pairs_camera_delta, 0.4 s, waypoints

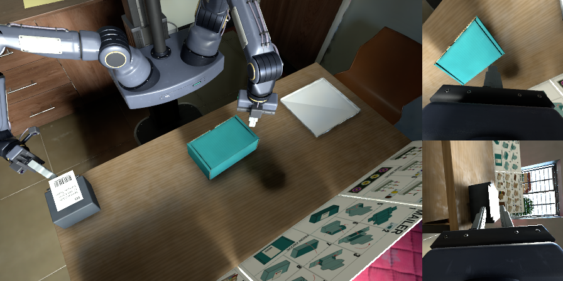R -514 111 820, 85 52 -9, 13 -37 -92, 30. L 133 -59 830, -1 55 84, 99 12 -7, 0. Base. Camera 847, 2 -53 -85

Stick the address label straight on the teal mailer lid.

R: position x=+11 y=+7 z=-2 rotation rx=+0.0 ry=+0.0 rz=+0.1 | L: position x=+0 y=+0 z=+0 grip=+1 | base forward=+0 left=+0 turn_left=+0.0
